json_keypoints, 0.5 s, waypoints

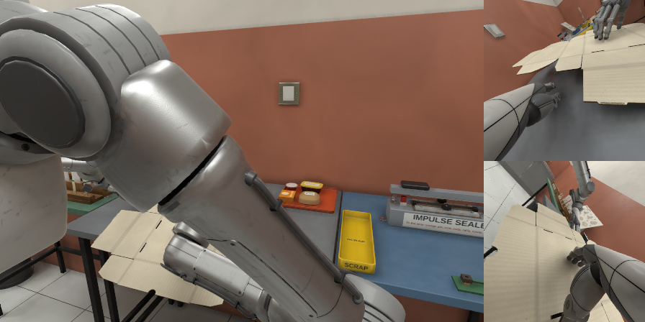R 489 -65 810, 42 -1 -91, 51 83 22, 104, tips 7 -25 126, 25 126 126, 6 127 127, -11 127 123. L 650 265 787, 7 -13 -99, -50 86 -15, 40, tips 30 -104 101, 29 -155 105, 5 -165 110, -19 -156 105. Base. Camera -113 -439 1265, 90 35 -28, 36 -93 -2
{"right": {"points": [438.3, -63.5, 918.8, 457.0, -116.6, 796.0, 520.3, -13.9, 823.6], "thumb": [7.0, -24.7, 126.0], "index": [24.7, 126.1, 125.9], "middle": [5.9, 126.8, 126.7], "ring": [-11.4, 126.6, 122.7]}, "left": {"points": [641.7, 280.8, 905.2, 635.6, 290.7, 782.1, 665.3, 239.4, 791.1], "thumb": [30.3, -104.2, 101.3], "index": [28.6, -155.3, 104.7], "middle": [4.5, -165.3, 110.2], "ring": [-19.4, -156.1, 105.4]}, "base": [0.0, 0.0, 0.000]}

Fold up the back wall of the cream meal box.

{"right": {"points": [445.2, -66.4, 913.6, 458.7, -118.1, 789.6, 523.4, -16.0, 815.7], "thumb": [7.0, -23.9, 125.9], "index": [24.7, 126.1, 126.4], "middle": [6.4, 125.8, 127.2], "ring": [-11.4, 126.6, 123.3]}, "left": {"points": [674.2, 215.0, 887.4, 675.5, 205.5, 764.1, 685.4, 149.6, 783.0], "thumb": [30.0, -104.2, 101.3], "index": [28.6, -155.3, 104.8], "middle": [4.6, -165.3, 110.7]}}
